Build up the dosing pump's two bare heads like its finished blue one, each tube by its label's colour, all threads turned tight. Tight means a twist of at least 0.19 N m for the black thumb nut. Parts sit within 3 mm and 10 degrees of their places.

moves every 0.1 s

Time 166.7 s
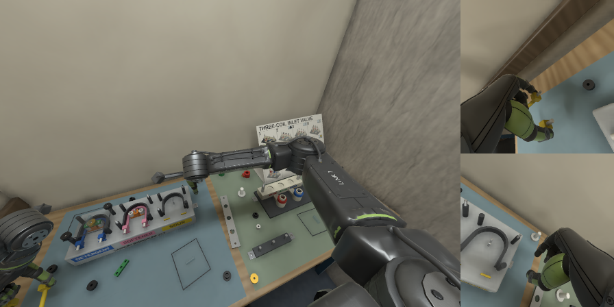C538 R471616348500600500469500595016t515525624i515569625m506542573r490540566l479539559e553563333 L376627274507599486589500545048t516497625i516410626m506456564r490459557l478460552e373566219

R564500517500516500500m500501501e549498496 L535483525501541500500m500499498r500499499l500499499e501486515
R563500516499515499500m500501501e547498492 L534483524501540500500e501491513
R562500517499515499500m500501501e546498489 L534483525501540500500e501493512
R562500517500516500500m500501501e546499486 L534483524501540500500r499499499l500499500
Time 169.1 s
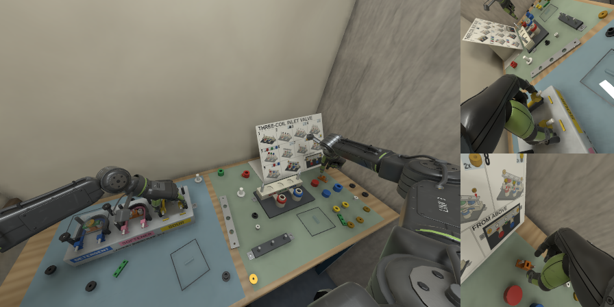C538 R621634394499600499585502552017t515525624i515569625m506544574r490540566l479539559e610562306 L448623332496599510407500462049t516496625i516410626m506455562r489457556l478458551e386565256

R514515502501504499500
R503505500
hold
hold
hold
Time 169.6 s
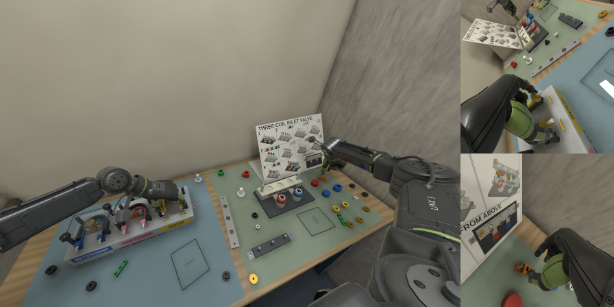C538 R623637394499600499587501550017t515525624i515569625m506544574r490540566l479539559e608564308 L448623332496599510407500462049t516496625i516410626m506455562r489457556l478458551e386565257

hold
hold
R498498498 L499499498
R497498498
Lt503466496
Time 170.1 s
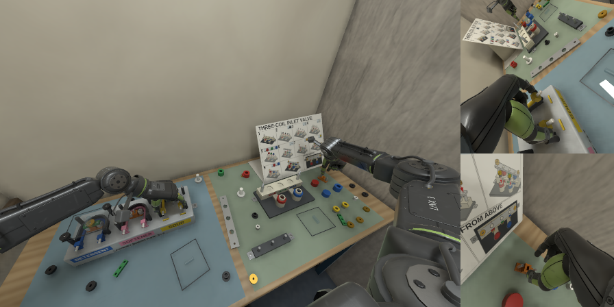C538 R623637394499600499587501550017t515525624i515569625m506544574r490540566l479539559e608564308 L448623332496599510407500462049t516496625i516410626m506455562r489457556l478458551e386565256

hold
hold
L499501498501500500500
L499503498502500501500
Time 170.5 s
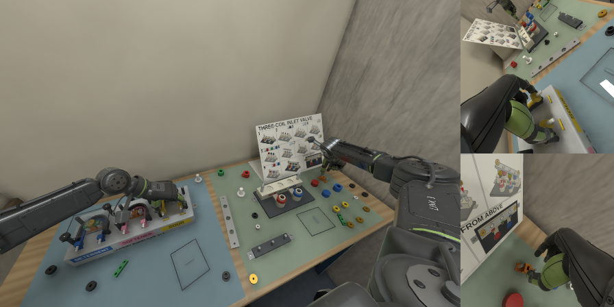C538 R623637394499600499587501550017t515525624i515569625m506544574r490540566l479539559e608564308 L448624331496599511407500462049t517496625i516410626m506455562r489457556l478458551e386565256

L499507498
L499510498
L499511498
L499509499
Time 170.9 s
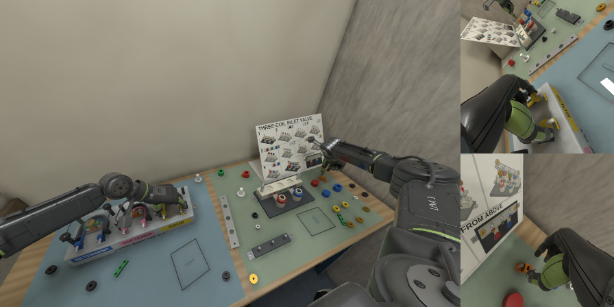C538 R623637394499600499587501550017t515525624i515569625m506544574r490540566l479539559e608564308 L448628331495599512407500462049t517496625i516410626m506455562r489457556l478458551e386567256

L500507499
L500504499
L499501500
L498500501
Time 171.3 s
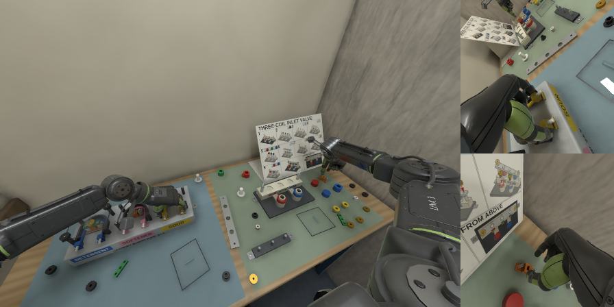C538 R622637394499600499587501550017t515525624i515569625m506544574r490540566l479539559e608564308 L448630332495599512407500462049t517496625i516410626m506455562r489457556l478458551e387569256

L499502500
L499504499
L499504499t501467496
L499504499
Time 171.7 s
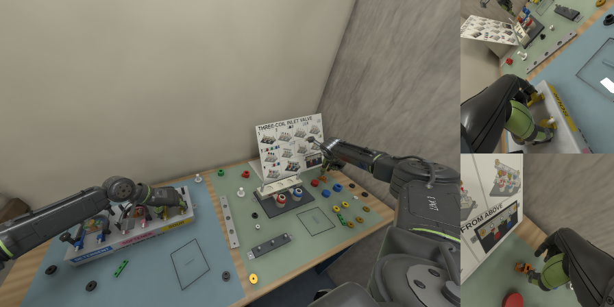C538 R622637394499600499587501550017t515525624i515569625m506544574r490540566l479539559e608564308 L448632332495599512407500462049t517496625i516410626m506455562r489457556l478458551e387570256

L499504498
hold
L499501498
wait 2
R500500496500491500500 Lt500483500i500517500
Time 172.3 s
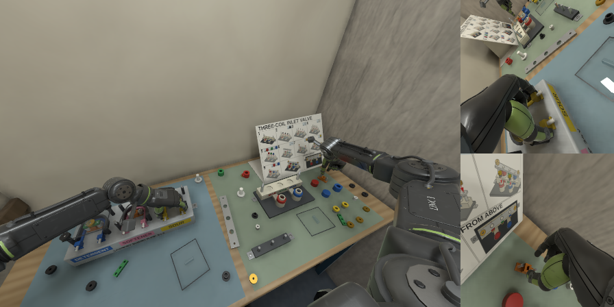C538 R622637394499600499587501550017t515525624i515569625m506544574r490540566l479539559e608564308 L448632332495599512407500462049t517496625i516410626m506455562r489457556l478458551e387570256

R501502494500483500500 L499500499t501500500i501500500
R502508494501487500500 L499499499t500502500i500498500
R500514497 Lt500504500i500497500
R499517499500499500500 L500498499
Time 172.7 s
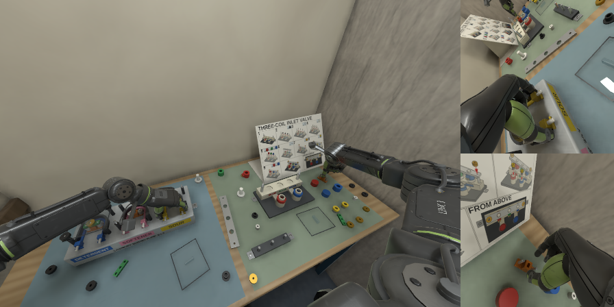C538 R623641393499600500577501564017t515525624i515569625m506544574r490540566l479539559e611564305 L448632332495599512407500462053t517499625i516407626m506455562r489457556l478458551e387570256

R498516500t500504500i500496500 L500495499
R499513499 L500482498t500502500i500499500m500501504r500500503l501502502
R500507498i500496500 L499469496t499502500i500498500m500501506r500501504l500501503e496482500
R500502497t500503500i500496500 L498460485499500499500m500500507r500502507l501502506
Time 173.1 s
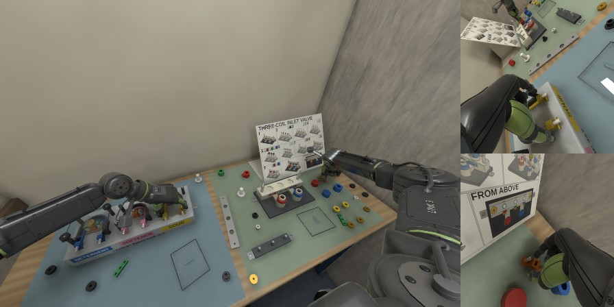C538 R623647393499600499577501564011t515529624i515566625m506544574r490540566l479539559e610566306 L448626331495599512407500462057t516502625i516405626m506456566r490458558l478459553e386566256

R499499498t500503500i500496500 L497461471497500499500t498496499i499504499m500500508r500502508l501502507
Rt500503500i500496500 L494478454496500498500t499490499i499510499
R499496499t500503500i501496500 L493500440495500498500t500490500i500510500
R499488499t500499500i500499500 L492512434495500498500t500488500i500512500e480502455
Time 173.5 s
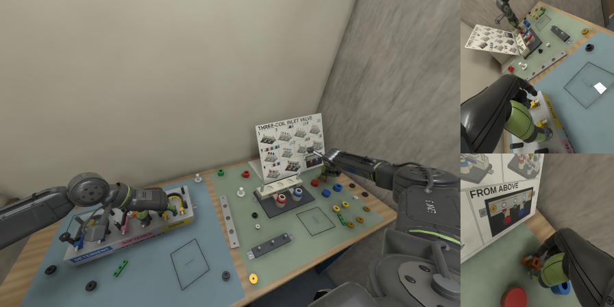C538 R623647393499600499577501564007t515531624i515562626m506544574r490540566l479539559e609566306 L446616314497600507408500462045t515494624i515413625m506456574r490460566l479461559e378561243

R499478499t501505498i501494498m500500499 L493515436495500498500t500488500i500512500e484501456
R497468498t501512497i502488496m500500497r500500497l500501498 L494513444495500498500t500490500i500511500e488501460
R490461496500498500500t501517495i502485495l501500497 L496511455496500498500t500491500i500512500
R475457492500494500500i502486495m500500497r500500497l501501497 L498506474497500499500t500491500i500505500
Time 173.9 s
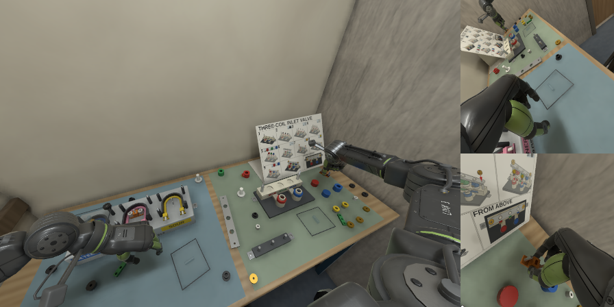C538 R621635393499600500576501565005t515532624i516560625m506544572r490540564l479539557e613562303 L444623290500600501408500462025t515481625i515428626m506456574r490460566l479461560e373562225

R459457488500492500500i502485495m500500497r500500497l501501498 L499502491t500492500i500505500
R449459486500490500500t502515495m500500497r500500497l500500498 Lt500498499i500506499r500500499
R444464485500489500500m500500497r500500497l500500498 Lt500498500i500502500r501500500
R439475483500488500500m500500497r500500497l500500498 Lt500495499i500505499r500500499
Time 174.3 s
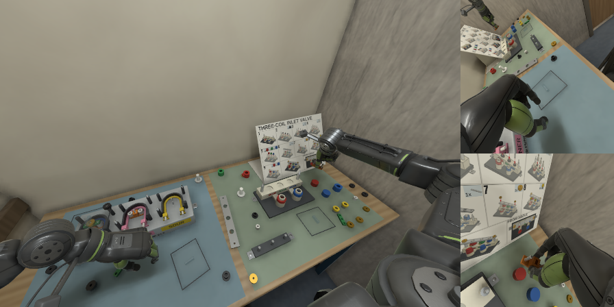C538 R601618387500600500566500575005t515533624i516560625m507544568r490540560l479539554e617558298 L444623288500600500408499462015t515475624i515434625m506456574r490460566l479461560e372562224

R436487482499487500500 Lt500498500i500499500r500500501
R434495482499487501500i503484494m500500497r500501498l500501498e493499511
R434498482500487501500e491498514
R433498482500486500500m500500497r500501498
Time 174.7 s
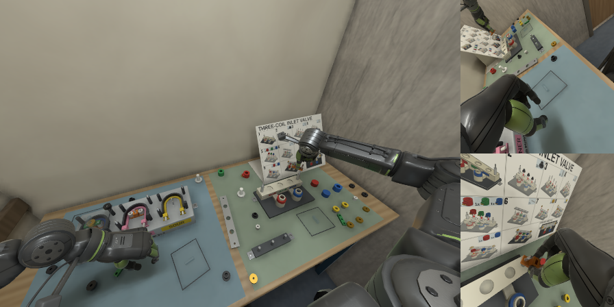C538 R574615379499600500551500586005t515533624i516560625m507544565r490541558l479541552e615557302 L444623288500600500408499462013t515473624i515433625m506456574r490460567l479461560e373562224

R434498482499486500500
R435498481499487501500m500501498r499501499l500501499 Lr500500499
R434498481500487501500
R434498482500487500500
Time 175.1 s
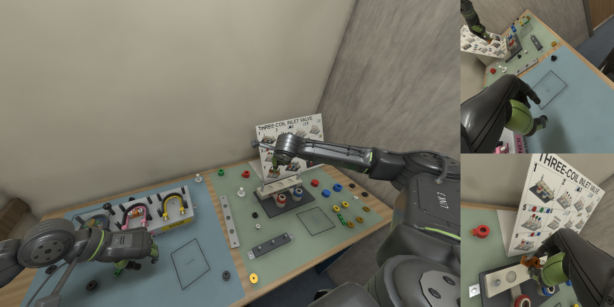C538 R546615371499600500532501595005t515533624i516560625m507545562r490542556l478541551e606559311 L444623288500600500408499462013t515473624i515433625m506456574r490460566l479461560e373562224

R435499482500487500500r500501499e467502528
R435499482500487500500
R436498482500487500500
R435498482500487501500
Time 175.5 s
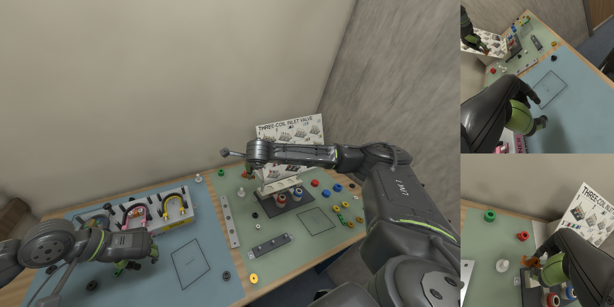C538 R518615363500600500513500599005t515533624i516560625m507545562r490543556l478542551e591561323 L444623288500600500408499462014t515473624i515433625m506456574r490460566l479461560e373562224

R435498482500487501500e453502522
R436498482500487500500e451501519
R435498482500486500500e446501516
R435499482500487500500e447501512 L500499499
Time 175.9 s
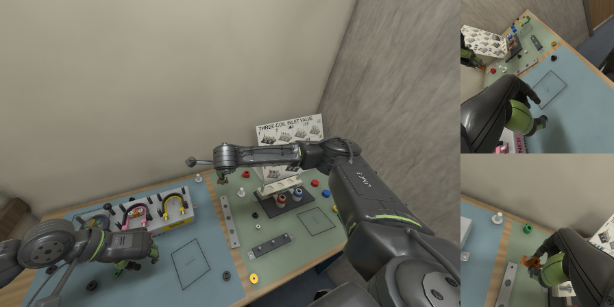C538 R490614355500600499493501600005t515533624i516560625m507545562r490543556l478542551e569562331 L444623288500600500408499462014t515473624i515433625m506456574r490460566l479461560e373562224

R435498482500487501500
R436497483500487501500
R437499482500487501500
R438499483501487501500e448499496
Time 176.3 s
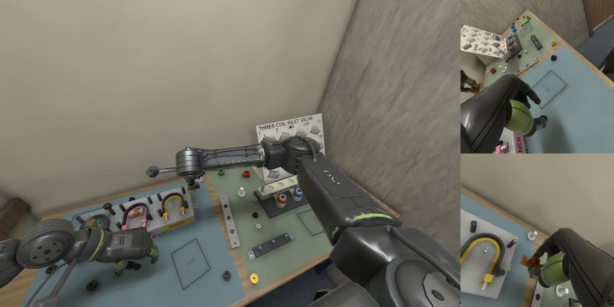C538 R462614347500600499474501597005t515533624i516560625m507545562r490543556l478542551e546563332 L444623288500600500408500462014t515473624i515433625m506456574r490460566l479461560e373562224

R443502484501488501500t503515495r500501500
R458512488500491500500
R476521493500495500500
R492516497
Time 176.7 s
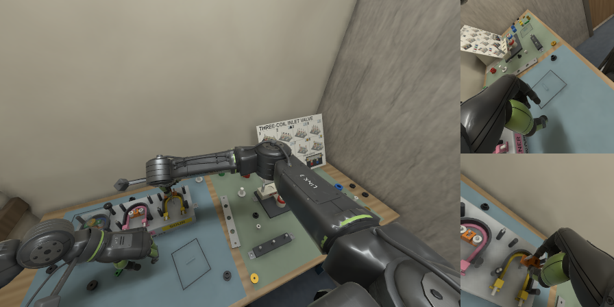C538 R443619342501600499461501592005t516533624i516560625m507545562r490543556l478542551e530565329 L444623288500600500408500462014t515473624i515433625m506456574r490460566l479461560e374562224

R500505499
R502499500
R502498500500499501500
hold
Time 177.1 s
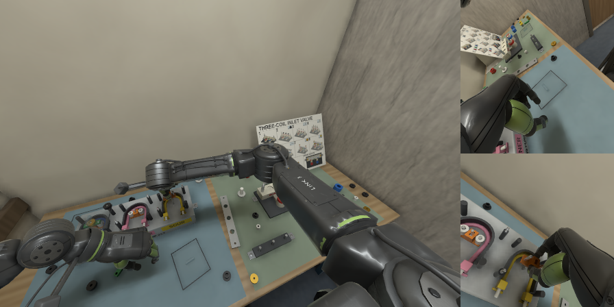C538 R442620342500600499460500592005t516533624i516560625m507545562r490543556l478542551e530566329 L444623288500600500408500462014t515473624i515433625m506456574r490460566l479461560e373562224

R501499499
hold
hold
R503499500 L502499500
R504499500 L503499500
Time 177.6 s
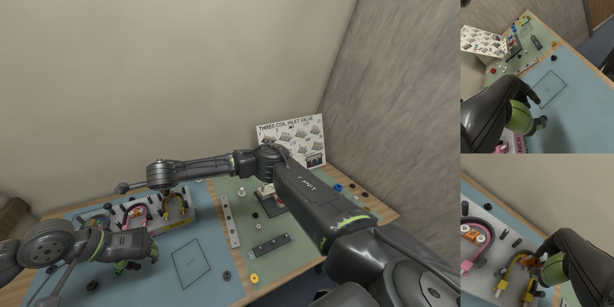C538 R443621342500600499460500592005t516533624i516560625m507545562r490543556l478542551e530566329 L444623288500600500408500462014t515473624i515433625m506456574r490460566l479461560e374562224

L503499500
hold
hold
hold
R502501499
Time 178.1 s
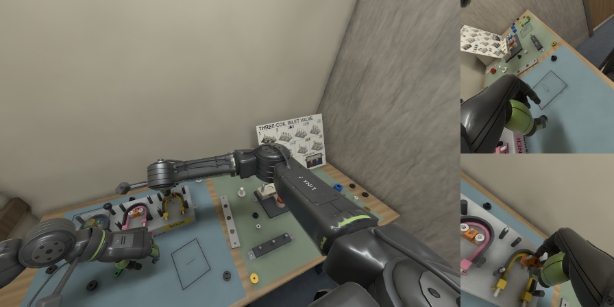C538 R443621342500600499460500592005t516533624i516560625m507545562r490543556l478542551e530566329 L445623288500600500408500462014t515473624i515433625m506456574r490460566l479461560e374562224

R502502499500501500500
R502503501
R502504502
R503504502
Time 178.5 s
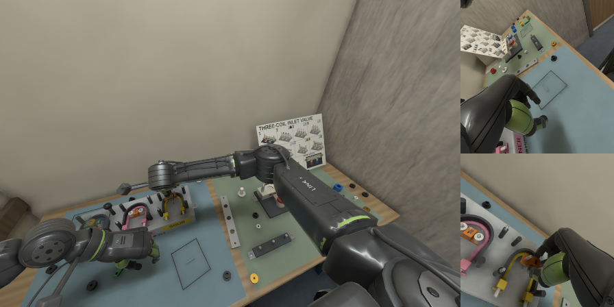C538 R443622342500600499461501592005t516533624i516560625m507545562r490543556l478542551e530568329 L445623288500600500408500462014t515473624i515433625m506456574r490460566l479461560e374562224

R503502502
R502502501
R501502499
hold
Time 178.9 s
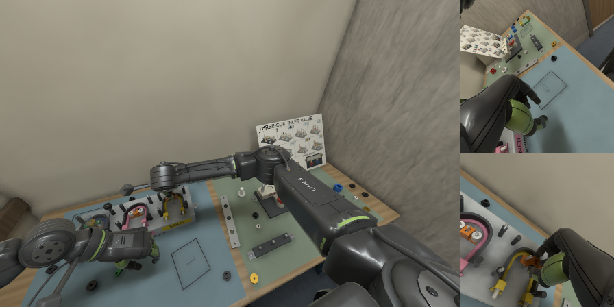C538 R443624343500600499461501592005t516533624i516560625m507545562r490543556l478542551e531568329 L445623288500600500408500462014t515473624i515433625m506456574r490460566l479461560e374562224

hold
hold
R501506499
R501513499
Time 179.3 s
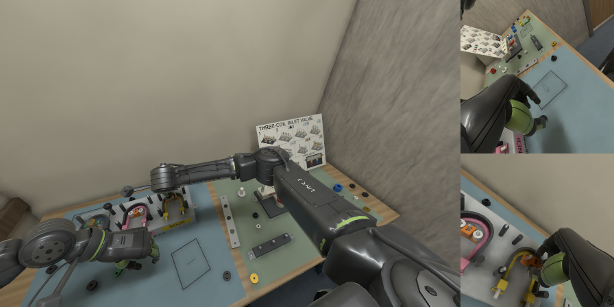C538 R443626343500600499461501592005t516533624i516560625m507545562r490543556l478542551e531569329 L445623288500600500408500462014t515473624i515433625m506456574r490460566l479461560e374562224

R502516499
R502513500e499503499
R501510499e498502499
R501507499t500512497i501488496
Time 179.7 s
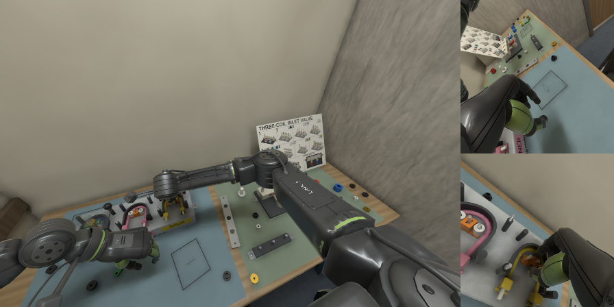C538 R443632343500600499461501592005t516533624i516560625m507545562r490543556l478542551e530571328 L445623288500600500408500462014t515473624i515433625m506456574r490460566l479461560e374562224

Rt500504499i500496499
Rt500499500i500501500
Rt500497500i500503500
R501495500t500496500i500504500
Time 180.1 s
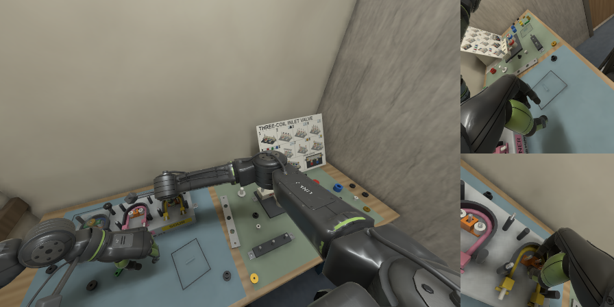C538 R443632343500600499461501592008t516530624i516562625m507545562r490543556l478542551e530572328 L445623288500600500408500462014t515473624i515433625m506456574r490460566l479461560e374562224

R501482500
R504469499i500503500m500499503r500498502l500499502
R517462500500504500500i500502500m500498507r500499504l500499503
R533463502500509500500t499499500m500499508r500497504l501497504
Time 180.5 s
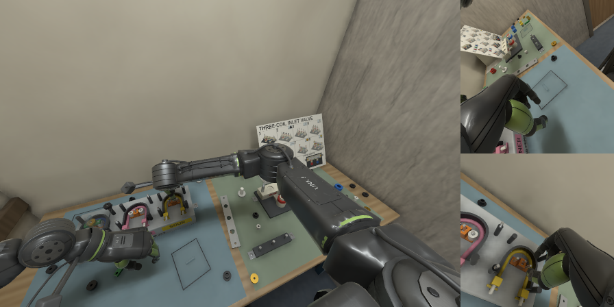C538 R448620343500600500465500594012t516528624i516566625m507543567r490542559l478541553e533567330 L445623288500600500408500462014t515473624i515433625m506456574r490460566l479461560e374562224

R550477503500515500500m500498505r500499506l501499505e533487508
R563492504500518500500m500499503r500500504e542495506 L504499500
R570499505500520499500m500500502r500500504l500500503e548498504 L514501505500498500500
R570501504499520499500m499501503 L527503511500495500500
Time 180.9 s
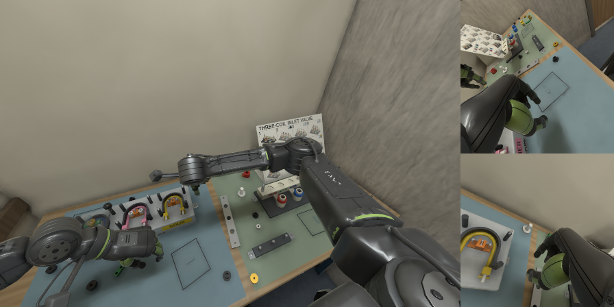C538 R474615346500600500491500600013t515527624i516567625m507543572r490541564l478539558e551563333 L448623290500600500408500460014t515473624i515433625m506456574r490460566l479461560e374562227

R569501504499520500500r500500502l500500502 L539504516500493500500
R569500505500520500500r500500501 L548504521500492500500e519507550
R570501505500521499500i499500500m500501501r500500501 L554505523500491500500e527510556
R570501504500521499500 L557505524501490500500e534514556
